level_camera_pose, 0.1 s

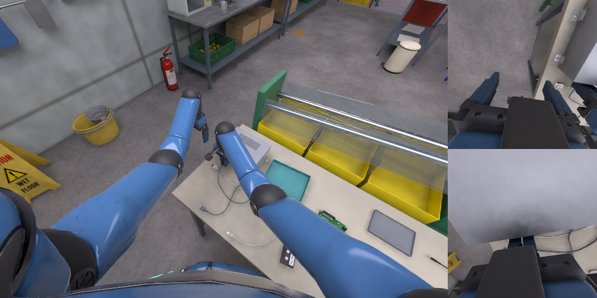R 4 766 490, 0 100 0, 78 0 -63, 9. L -127 701 609, 0 100 0, 78 0 -63, 94. Base. Camera 1605, 0 80 60, 100 0 0
R501692372500600500578500437009 L468675402500600500578500437094 B500500500

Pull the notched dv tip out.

R499693370500600500578500437000
